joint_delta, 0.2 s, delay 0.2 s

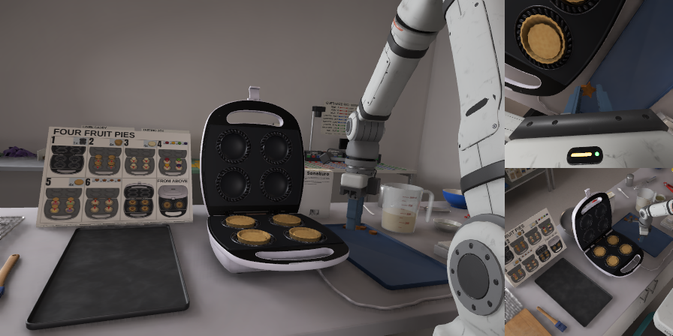R joints 19 20 116 0 44 -53, 489 -152 104, 0 0 -100, 56 -83 0, 27. Torso joints 531. Base. Camera -102 352 327, 92 -37 -15, -36 -93 7

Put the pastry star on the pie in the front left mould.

R350492505504503757499 B500500500
